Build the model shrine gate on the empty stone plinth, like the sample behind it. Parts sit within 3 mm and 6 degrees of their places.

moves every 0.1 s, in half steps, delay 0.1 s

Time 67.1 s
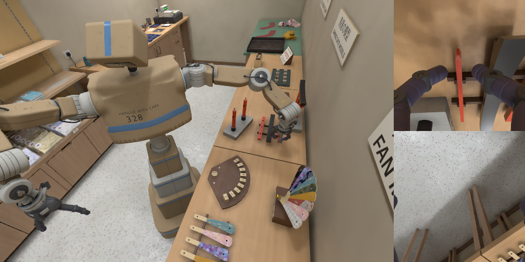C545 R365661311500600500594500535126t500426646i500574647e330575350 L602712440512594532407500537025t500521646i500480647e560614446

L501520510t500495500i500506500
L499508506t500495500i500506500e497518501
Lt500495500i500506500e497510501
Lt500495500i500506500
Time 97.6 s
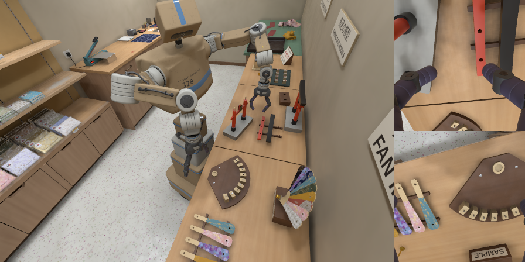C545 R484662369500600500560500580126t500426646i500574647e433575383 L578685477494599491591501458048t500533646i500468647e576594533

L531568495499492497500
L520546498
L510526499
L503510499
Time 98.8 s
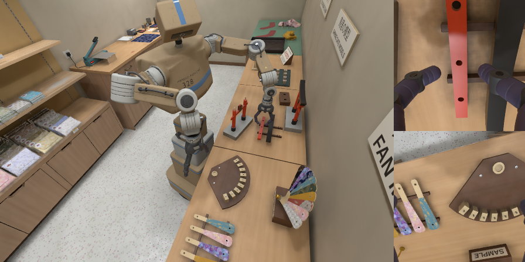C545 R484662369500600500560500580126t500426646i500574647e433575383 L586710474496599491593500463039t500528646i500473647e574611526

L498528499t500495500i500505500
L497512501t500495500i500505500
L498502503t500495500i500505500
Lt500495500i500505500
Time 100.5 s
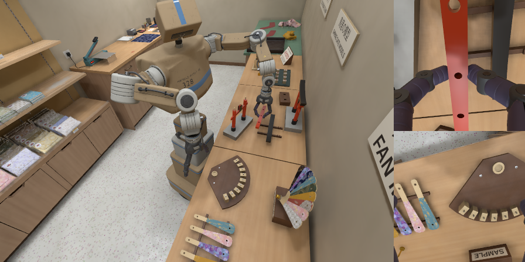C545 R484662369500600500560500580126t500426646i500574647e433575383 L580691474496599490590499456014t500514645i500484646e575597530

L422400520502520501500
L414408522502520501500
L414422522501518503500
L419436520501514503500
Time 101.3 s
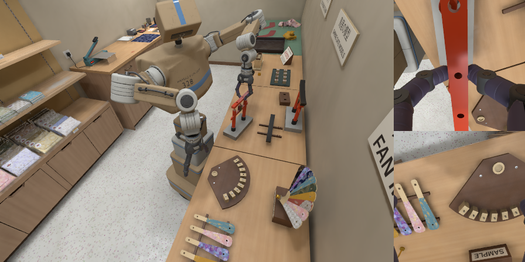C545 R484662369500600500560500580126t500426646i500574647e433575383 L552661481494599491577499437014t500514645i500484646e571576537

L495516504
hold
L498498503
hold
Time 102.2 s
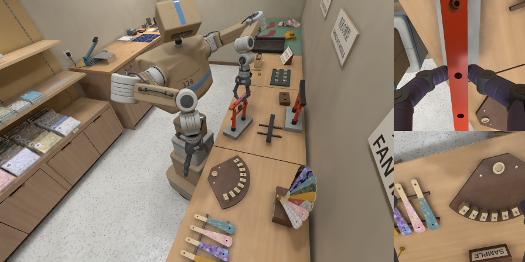C545 R484662369500600500560500580126t500426646i500574647e433575383 L548664481493599492577500436014t500514645i500484646e572578535

L499510502
L498510503
L500508504
L500508504
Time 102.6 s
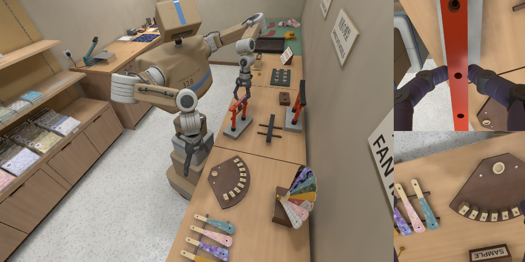C545 R484662369500600500560500580126t500426646i500574647e433575383 L549666481492599493577502436014t500514645i500484646e572580534

L500510504
L498510503
L498508503
L499508502
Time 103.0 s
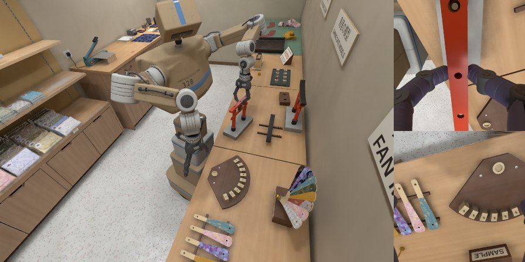C545 R484662369500600500560500580126t500426646i500574647e433575383 L549669481492599493577502436014t500514645i500484646e573582534

L501508503
L501506503
L498504503
hold
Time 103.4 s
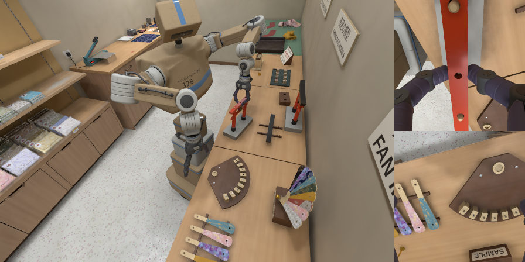C545 R484662369500600500560500580126t500426646i500574647e433575383 L549671481492599493577502436014t500514645i500484646e573583533

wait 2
Lt500487494i500522490
Lt500498499i500504499
Lt500502500i500498500
Lt500503500i500496500
Lt500508500i500492500
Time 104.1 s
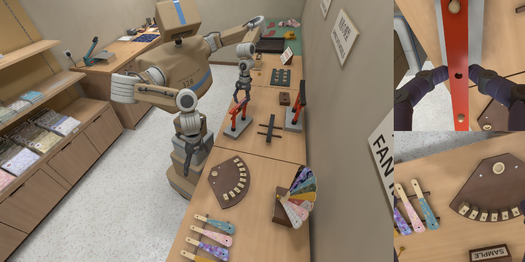C545 R484662369500600500560500580126t500426646i500574647e433575383 L549671481492599493577502436016t500516646i500484646e573583533

Lt500522500i500479500
Lt500519500i500483500
Lt500512500i500488500
hold
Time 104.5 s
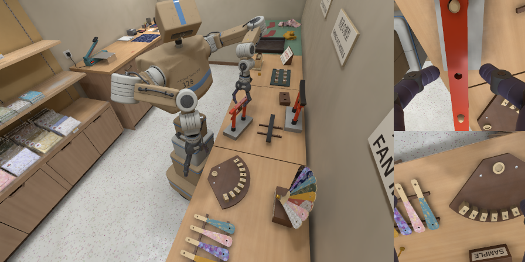C545 R484662369500600500560500580126t500426646i500574647e433575383 L549672481492599493577502436049t500534646i500468647e573583533

hold
L502492504
L504474505
L515454506497498501500
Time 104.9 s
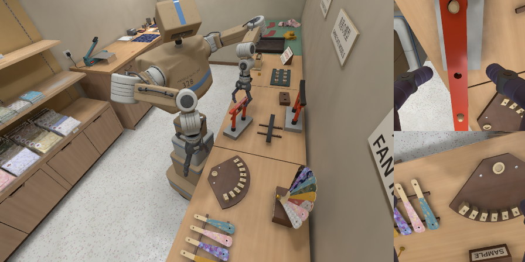C545 R484662369500600500560500580126t500426646i500574647e433575383 L549671481492599493577502436056t500536646i500464646e573583533

L536442505494494503500
L556450502492488507500
L569476500488486509500
L579508499485484510500
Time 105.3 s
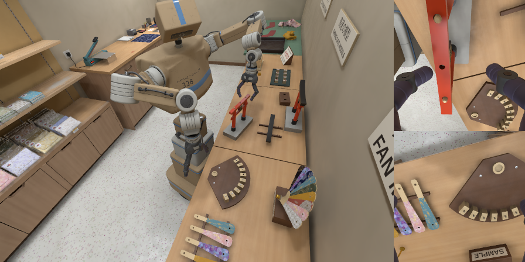C545 R484662369500600500560500580126t500426646i500574647e433575383 L556661481490599489580502440056t500536646i500464646e574579541

L591542499481478510500
L599568499476474509500e528564548
L597582500476474509500e523570543
L592590500478476506500e517574523
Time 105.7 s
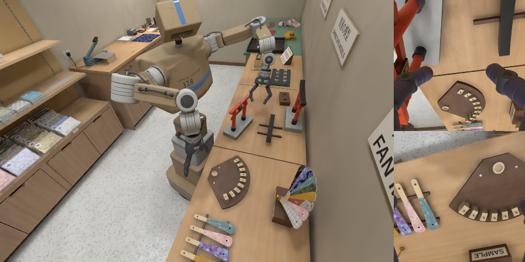C545 R484662369500600500560500580126t500426646i500574647e433575383 L575669479484595474588501453056t500536646i500464646e579588551

L587596497486486504500
L578594492493494500500
L562590485
L542578483
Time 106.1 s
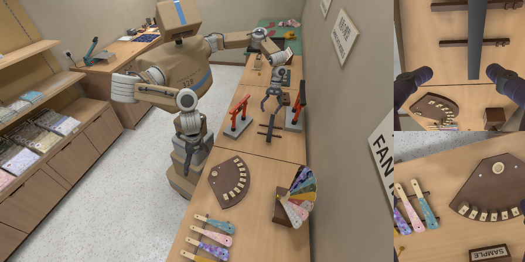C545 R484662369500600500560500580126t500426646i500574647e433575383 L597691478484591462593501463056t500536646i500464646e582603551

L518554485
L503534490
L498512496
hold
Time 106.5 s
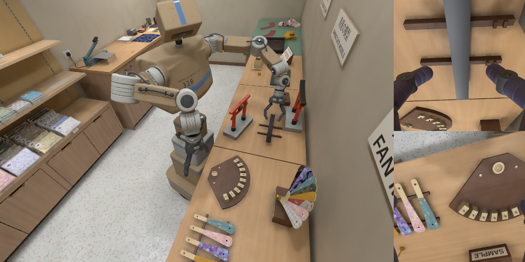C545 R484662369500600500560500580126t500426646i500574647e433575383 L601702475484591462593501463056t500536646i500464646e580612543

hold
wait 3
L497496501
hold
hold
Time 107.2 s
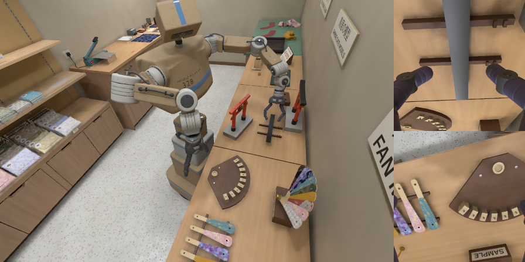C545 R484662369500600500560500580126t500426646i500574647e433575383 L601702474485591462593500463056t500536646i500464646e580612542

L496498502
hold
Lt500497500i500503500
L496512495t500495500i500505500
L493532489
L489548482501500498500t500495500i500505500
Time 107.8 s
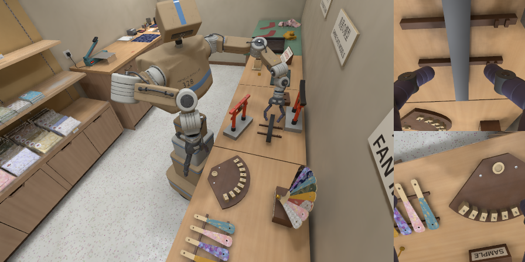C545 R484662369500600500560500580126t500426646i500574647e433575383 L600705473484591462593500463050t500533646i500467647e580613541

L488556477t500495500i500505500
L489548480i500505500
L493532489t500495500i500505500
L495516497t500495500i500505500
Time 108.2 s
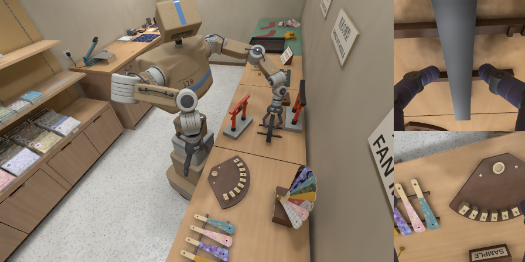C545 R484662369500600500560500580126t500426646i500574647e433575383 L599715469485591462593500463041t500528646i500471647e576622534

Li500505500
Lt500496500i500505500
Lt500496500i500505500
Lt500496500i500505500
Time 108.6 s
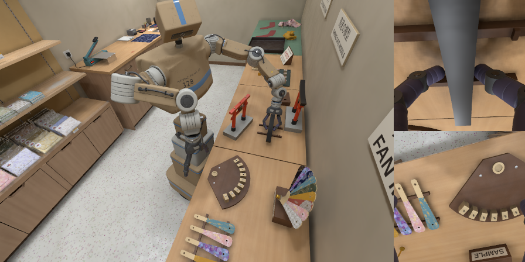C545 R484662369500600500560500580126t500426646i500574647e433575383 L598717468485591462593500463029t500523646i500477647e575624532

Lt500496500i500505500
Lt500497499i500505498
L498496503t500488495i500519492
L498482503t500479490i500532484
L498464503t500475488i500535481
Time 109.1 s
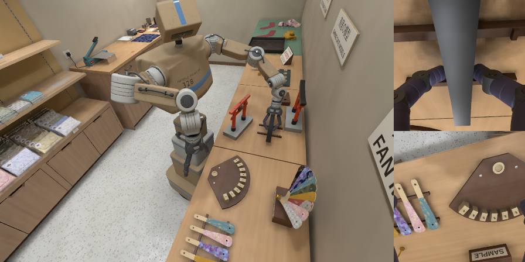C545 R484662369500600500560500580126t500426646i500574647e433575383 L598717468485591462593500463023t500520646i500481646e575623532

L494440503i500535482
L488418505500504500500
L476400509500508500500
L463390513500512500500
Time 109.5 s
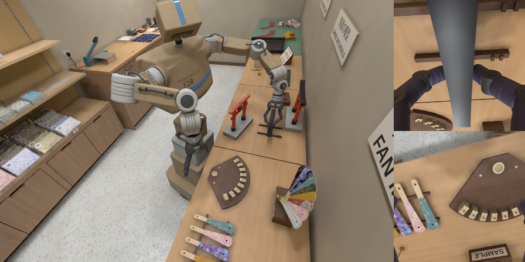C545 R484662369500600500560500580126t500426646i500574647e433575383 L597706468485591462593499462022t500519645i500481646e578615537

L444392516501516503500e507426532
L431398520501518503500
L420406523501518503500
L412416525501516503500
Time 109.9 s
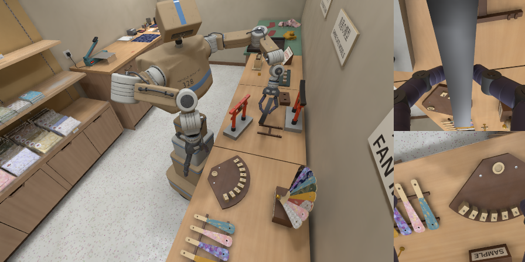C545 R484662369500600500560500580126t500426646i500574647e433575383 L585681472481591464587499452022t500519645i500481646e581599547

L406424527501516503500
L402430527502518501500
L402440527502518501500
L407450525501514503500e491466511
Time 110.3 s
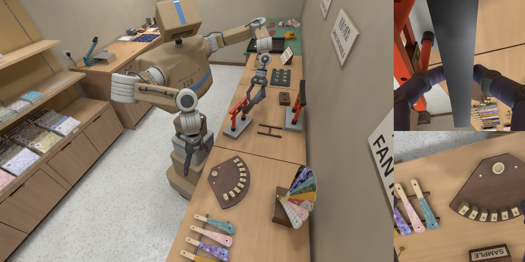C545 R484662369500600500560500580126t500426646i500574647e433575383 L565665477478592467581499441022t500519645i500481646e580590554

L420468523501510503500e494480503
L436490519501506503500e498494499
L462508510
L481518505
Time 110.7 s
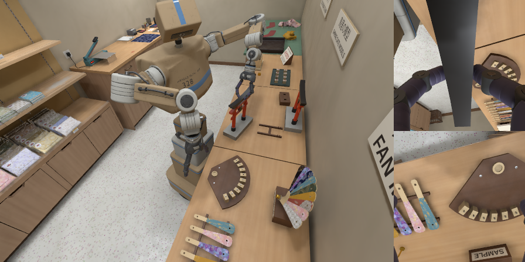C545 R484662369500600500560500580126t500426646i500574647e433575383 L550661481475591468577499437022t500519645i500481646e579586557

L493516505
hold
hold
hold
L499498502
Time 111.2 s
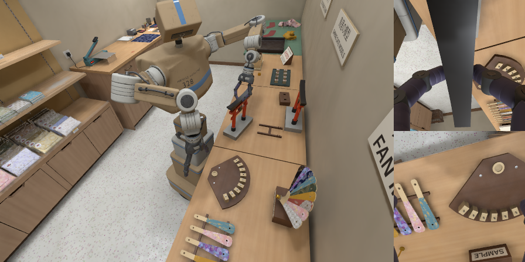C545 R484662369500600500560500580126t500426646i500574647e433575383 L548664482474591468577500437022t500519645i500481646e579587556

L500504500503502499500
L500508500
L500508500
L499508502
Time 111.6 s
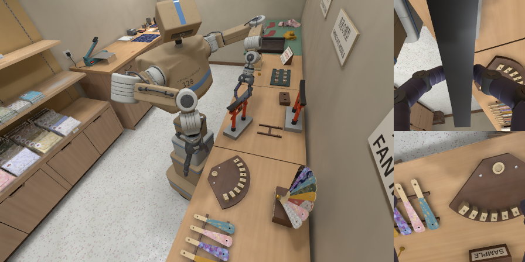C545 R484662369500600500560500580126t500426646i500574647e433575383 L548664481474592470577500436022t500519645i500481646e579588555

L498508503
L498508503
L499506502
L499504502
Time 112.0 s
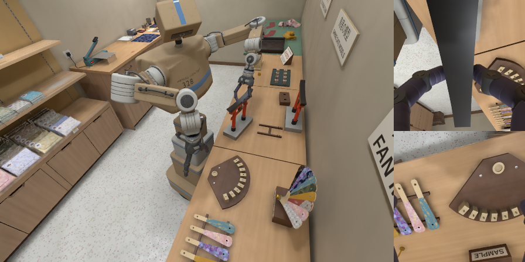C545 R484662369500600500560500580126t500426646i500574647e433575383 L548667481474592470577501436022t500519645i500481646e580589554

L499502502
hold
hold
Lt500483494i500526489
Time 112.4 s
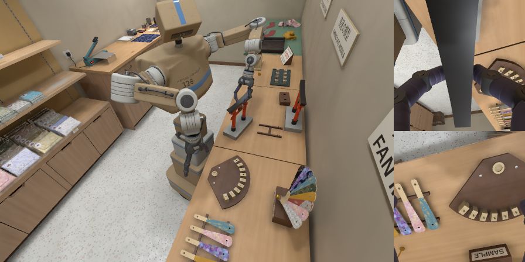C545 R484662369500600500560500580126t500426646i500574647e433575383 L549668481474592470577500436021t500519645i500481646e580590554

Lt500495499i500508498
Lt500501500i500499500
Lt500503500i500497500
Lt500505500i500495500
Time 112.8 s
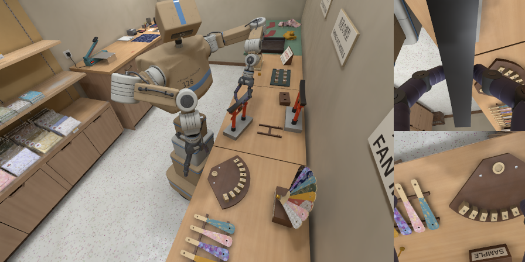C545 R484662369500600500560500580126t500426646i500574647e433575383 L549668481474592470577500436024t500520645i500480646e580590554

Lt500520500i500481500
hold
Lt500513500i500486500
Li500495500
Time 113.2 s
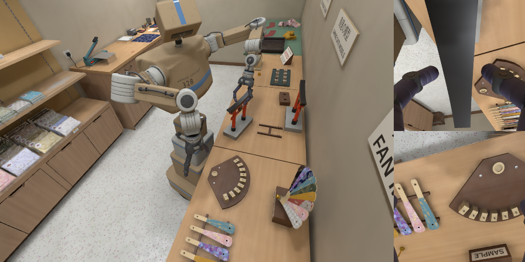C545 R484662369500600500560500580126t500426646i500574647e433575383 L549668481474592470577500436053t500536646i500466647e580590554

hold
L500494504
L504480509
L508462514
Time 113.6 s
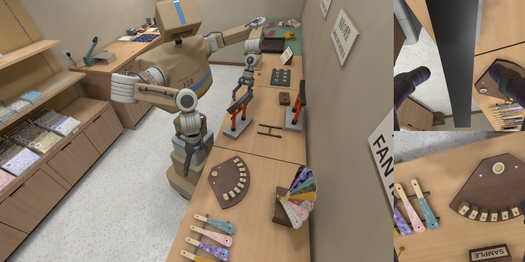C545 R484662369500600500560500580126t500426646i500574647e433575383 L549668481474592470577500436062t500540646i500461647e580590554

L509442521
L503428527
L493426528
L486436524503500499500
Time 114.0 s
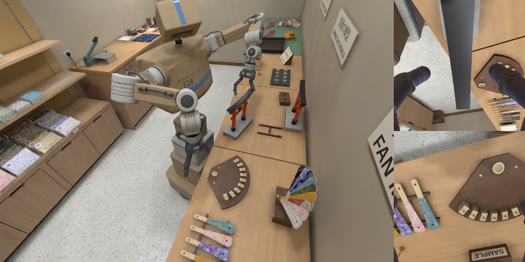C545 R484662369500600500560500580126t500426646i500574647e433575383 L550657485474592469577500436062t500540646i500461647e579584560

L485452519
L489470512e491480508
L493486508
hold
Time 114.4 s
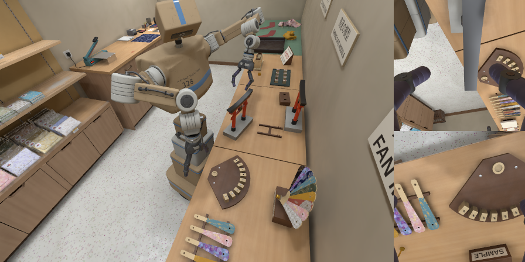C545 R484662369500600500560500580126t500426646i500574647e434575383 L548646489475592470577500436062t500540646i500461647e576578564

hold
hold
hold
hold
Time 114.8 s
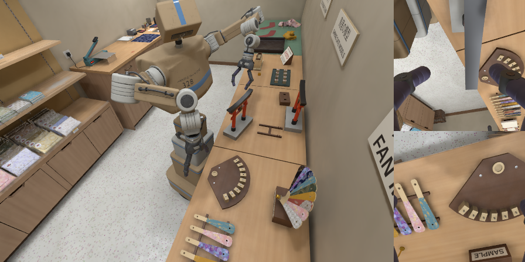C545 R484662369500600500560500580126t500426646i500574647e433575383 L548646489475592470577501436062t500540646i500461647e576578564

hold
hold
hold
hold
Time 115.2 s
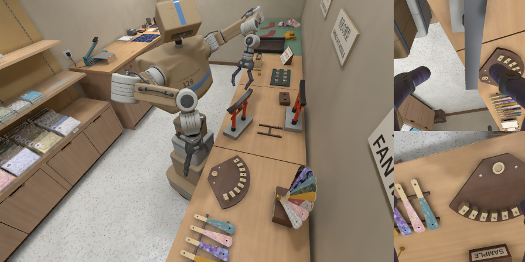C545 R484662369500600500560500580126t500426646i500574647e433575383 L548646489475592471577501436062t500540646i500461647e576578564

done
